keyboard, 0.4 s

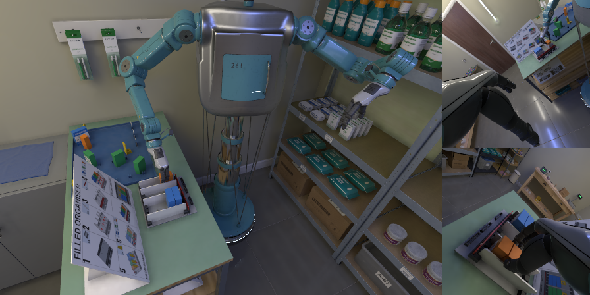R -204 773 733, -3 100 1, 42 2 -91, 28, tips 15 25 125, 21 68 125, 4 68 126. L 495 435 723, 0 100 0, 84 0 55, 96, tips 15 12 123, 21 -106 124, 4 -106 125. Base. Camera 857, 4 63 77, 100 -6 0

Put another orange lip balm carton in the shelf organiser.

R> z7 thumb 0 -5 0 index 0 4 0 middle 0 5 0
